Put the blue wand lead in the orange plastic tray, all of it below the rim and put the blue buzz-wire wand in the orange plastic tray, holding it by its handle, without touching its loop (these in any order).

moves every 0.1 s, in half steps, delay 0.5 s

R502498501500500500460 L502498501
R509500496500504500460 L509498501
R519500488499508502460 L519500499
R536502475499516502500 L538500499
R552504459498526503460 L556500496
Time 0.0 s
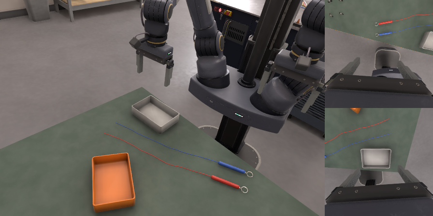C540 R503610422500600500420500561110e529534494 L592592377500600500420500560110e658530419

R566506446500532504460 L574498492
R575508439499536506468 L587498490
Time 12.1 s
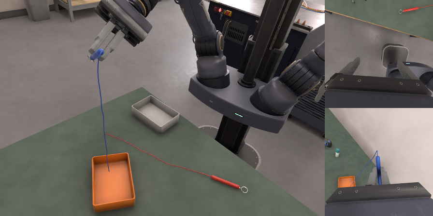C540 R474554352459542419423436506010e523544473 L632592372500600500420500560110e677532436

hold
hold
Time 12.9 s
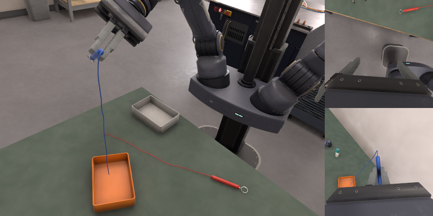C540 R474554352459542419423436506010e523544473 L632592372500600500420500560110e677532436

hold
R512506495503498499500
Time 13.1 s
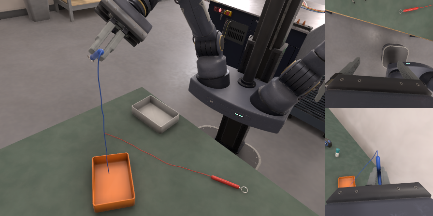C540 R474554352459542419423436506010e523544473 L632592372500600500420500560110e677532436

R525514489505498496500
R543520479506500497500
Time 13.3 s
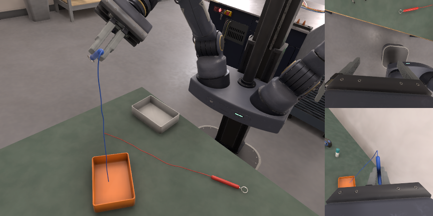C540 R474554352459542419423436506010e523544473 L632592372500600500420500560110e677532436

R551522472505502499500e516504472
R548526470505502499500
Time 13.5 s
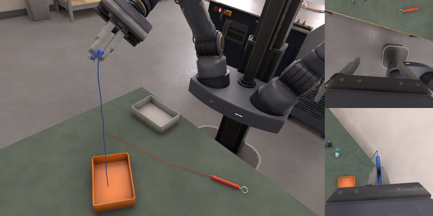C540 R474554352459542419423436506010e523544473 L632592372500600500420500560110e677532436

R526526476506500497500
R492526491506500497500
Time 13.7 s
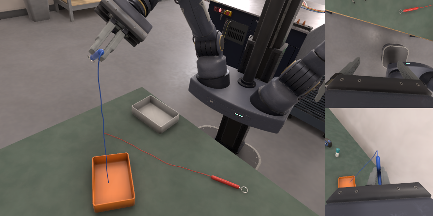C540 R475555352460543419423437505010e524544472 L632592372500600500420500560110e677532436

R460524509505500496500
R432522525504500498500
